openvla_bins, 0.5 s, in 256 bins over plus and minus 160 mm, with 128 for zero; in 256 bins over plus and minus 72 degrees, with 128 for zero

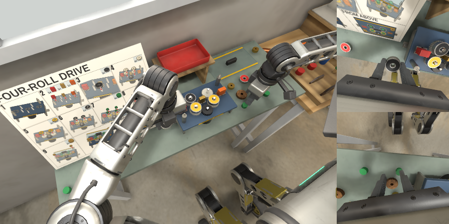R 316 -51 665, 4 46 89, -73 62 -29, 36. L -8 34 558, 4 46 89, 91 -38 16, 38. Camera 624, -4 -46 -89

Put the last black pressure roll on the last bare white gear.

128 128 128 128 128 128 84 188 67 132 128 128 128 66
